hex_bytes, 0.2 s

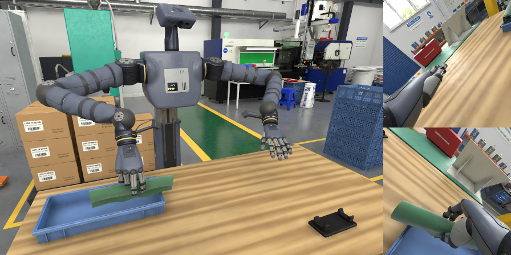R -167 394 567, 1 100 0, 34 0 -94, 21, tips 11 22 125, 26 57 126, 3 60 127, -10 43 56, -22 42 51. L 308 394 774, -3 97 -26, 9 26 96, 29, tips 55 -104 74, 27 -144 97, 4 -153 102, -18 -144 97, -40 -123 85. Base. Camera 1310, 0 33 95, 100 0 0

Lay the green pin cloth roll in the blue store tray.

614755804800800800EE9800800800800800800800800800800800800800800800800800800800800800B22800800800800800800800800800800800800800800800800800800
